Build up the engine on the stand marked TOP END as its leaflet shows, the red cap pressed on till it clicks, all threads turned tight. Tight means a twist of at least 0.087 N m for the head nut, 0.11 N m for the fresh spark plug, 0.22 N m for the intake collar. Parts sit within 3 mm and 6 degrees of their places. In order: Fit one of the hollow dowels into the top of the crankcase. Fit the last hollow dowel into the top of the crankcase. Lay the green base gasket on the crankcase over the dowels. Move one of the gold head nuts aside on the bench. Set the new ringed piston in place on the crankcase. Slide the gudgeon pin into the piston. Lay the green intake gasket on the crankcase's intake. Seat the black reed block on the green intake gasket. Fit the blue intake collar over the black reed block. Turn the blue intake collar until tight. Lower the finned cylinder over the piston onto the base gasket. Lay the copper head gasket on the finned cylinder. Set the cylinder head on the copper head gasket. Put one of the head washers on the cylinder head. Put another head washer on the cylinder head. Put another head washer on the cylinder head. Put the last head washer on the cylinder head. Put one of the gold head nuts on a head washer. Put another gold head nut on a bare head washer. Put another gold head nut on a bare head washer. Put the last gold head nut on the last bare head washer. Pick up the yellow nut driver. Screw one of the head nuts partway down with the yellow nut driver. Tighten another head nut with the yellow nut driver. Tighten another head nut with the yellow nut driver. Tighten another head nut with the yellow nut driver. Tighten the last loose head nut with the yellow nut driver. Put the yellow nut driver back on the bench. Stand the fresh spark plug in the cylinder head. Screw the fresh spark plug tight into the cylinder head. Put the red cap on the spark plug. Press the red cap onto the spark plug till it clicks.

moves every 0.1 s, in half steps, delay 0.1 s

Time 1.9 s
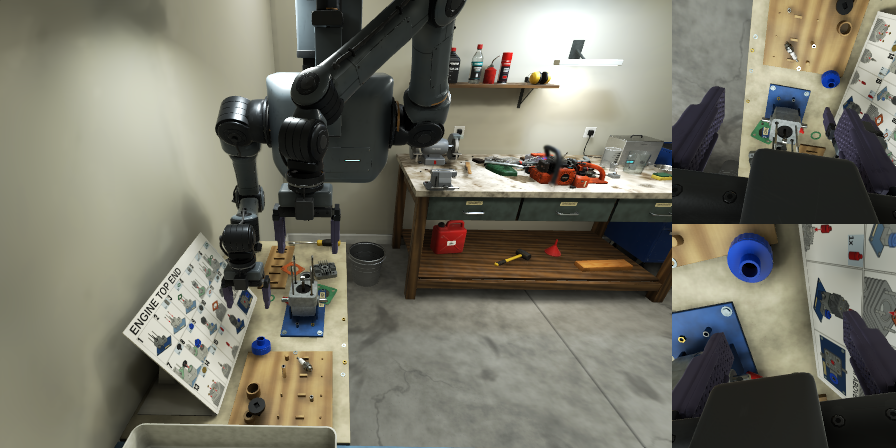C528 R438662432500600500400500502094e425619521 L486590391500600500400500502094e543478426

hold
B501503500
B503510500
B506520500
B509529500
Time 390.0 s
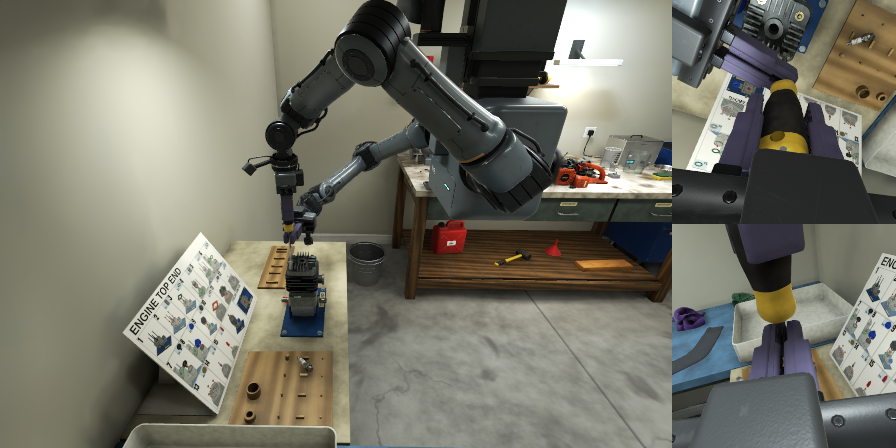C528 R467618448481500402402500519007e531595572 L467601451500600500507500400034e513500396

L501502501500610500500e500500503
L500502500500612500500e500500503
L500502500499612499500e500500503
L500502500499608499504e500502503
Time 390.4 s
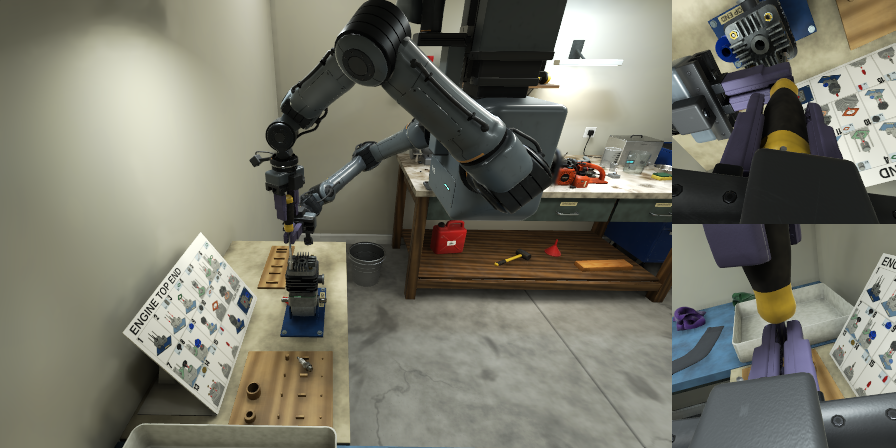C528 R467618448481500402402500519007e531595572 L467601451500600500432500426032e513500396

L501502501500608500504e500502500
L501502501500612500500e501498501
L500502500500610500500e499500501
L500502500500594500500
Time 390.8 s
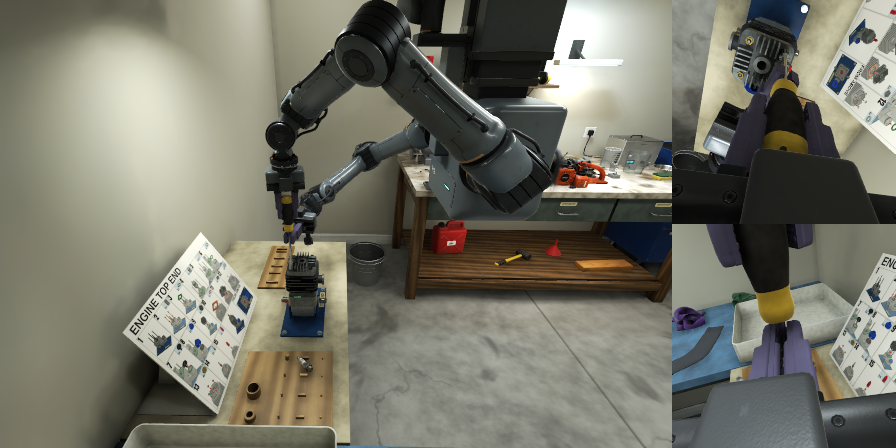C528 R467618448481500402402500519007e531595572 L467601451500600500400500495030e513500396

L500502500500572500504e502498504
L501502501500542500500
L501502501500522500500
hold
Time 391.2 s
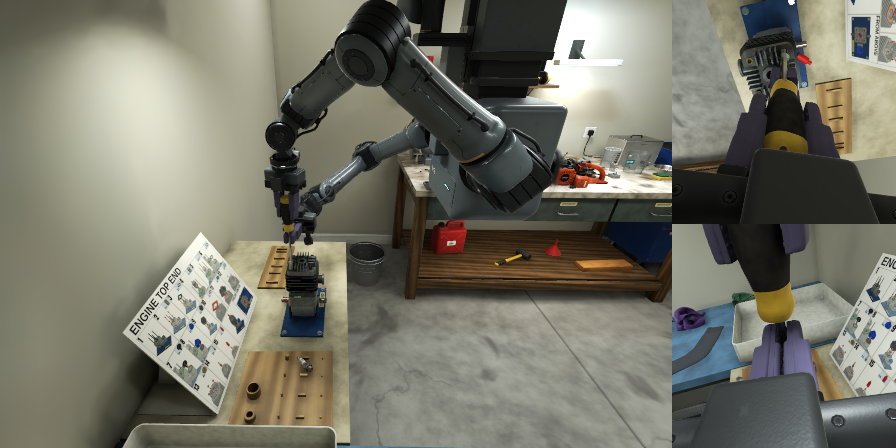C528 R467618448481500402402500519007e531595572 L467601451500600500408500539030e513500396

hold
R500500500500500500511 L500502500500494500490
L500502500500480500500
L500502500500482500500
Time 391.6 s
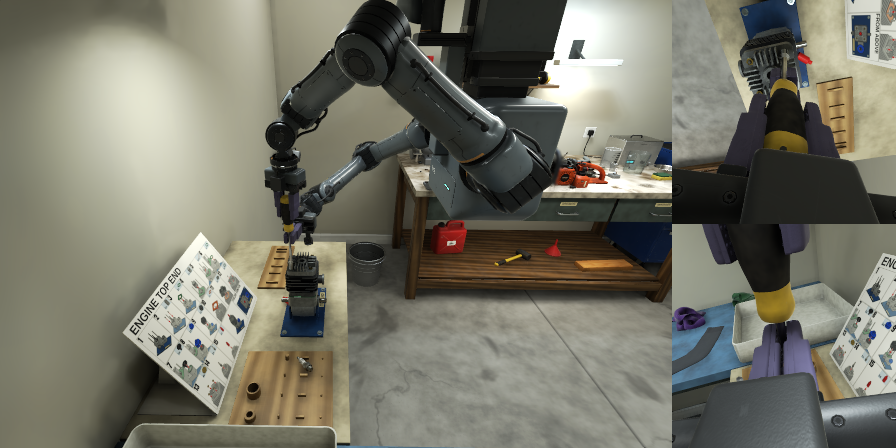C528 R467618448481500402402500519006e531595572 L467601451500600500408500539030e513500396

R500498500
R500490500 L500494500
R500482500 L500482500
R500470500 L500468500500498500500
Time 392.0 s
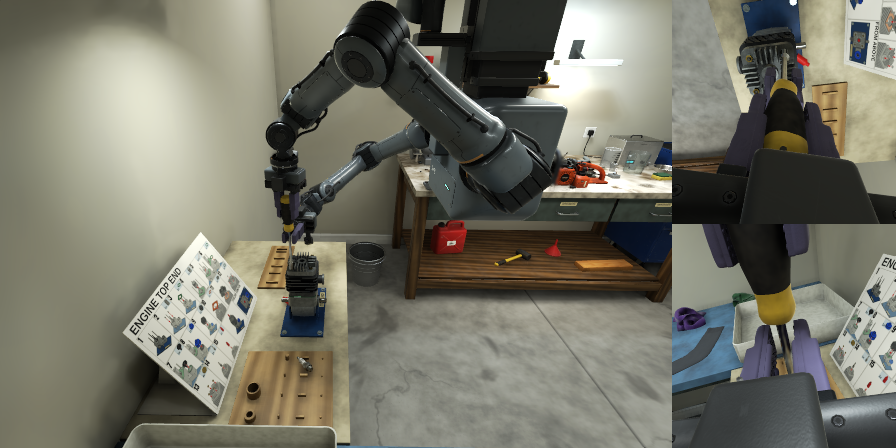C528 R467617448481500402402500519018e531595572 L467601451500600500405500533030e513500396

R500464500 L499462501500494500500
R502472504 L502470504500470500500
R504484507 L506482506500444500500
R507494507 L507494507500422500500
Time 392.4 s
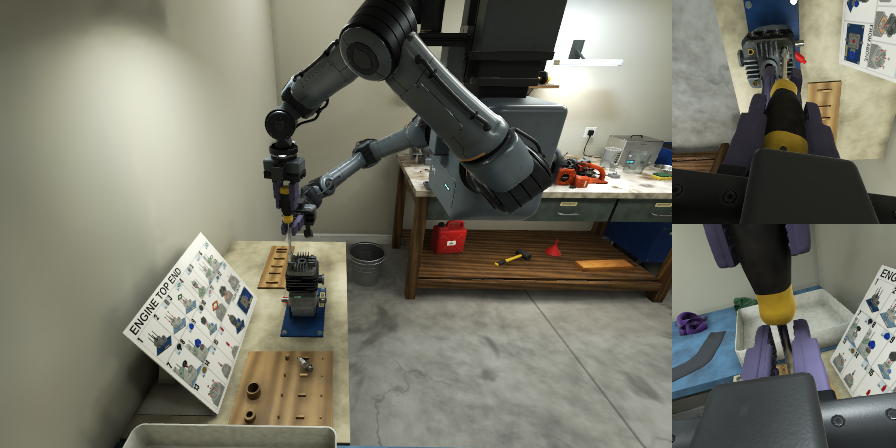C528 R467610449481500402402500519018e531593574 L467594451500600500403500523030e515498395

R509498508 L507498510500408500500
R509502511 L509500511500402500500
R509502511 L509500511500400500500
R510500510 L507500510500398500500
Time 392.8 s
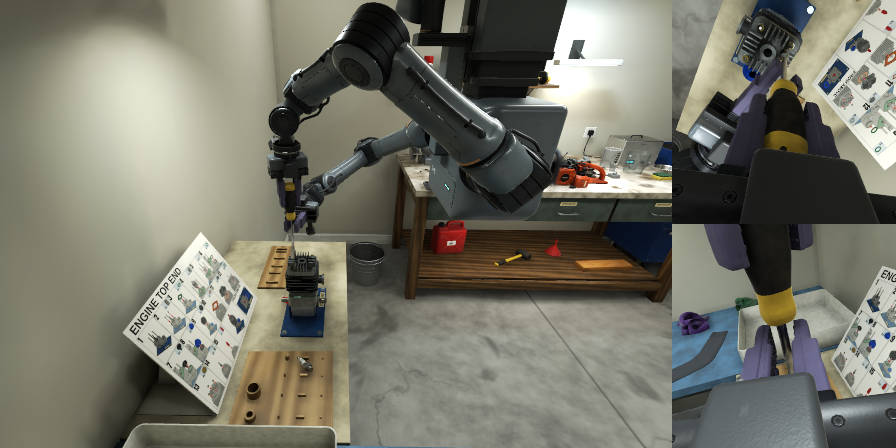C528 R469610451481500402402500519018e533592576 L469593453500600500409500458030e512502393

R509500508 L509500508500398500500
R507500510 L510500510500400500500e489518497
R509500511 L509500511500400500500e499502504
R509500511 L509500511500400500500e499500507
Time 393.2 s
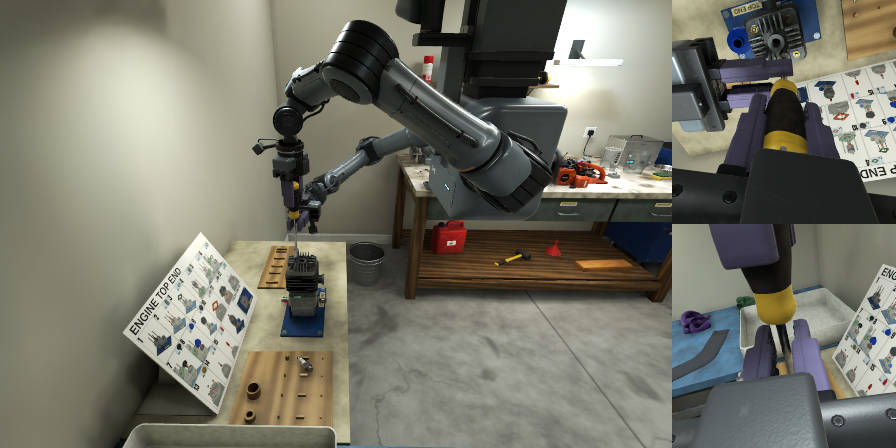C528 R471610453481500402402500519018e535591578 L471593455500600500463500407030e508507392

R509502508 L507500510500400500500e502498507
R509502508 L507500510500398500500e499502504
R509500511 L510500510500398500500e502498507
R509500511 L509500511500400500500e500502506
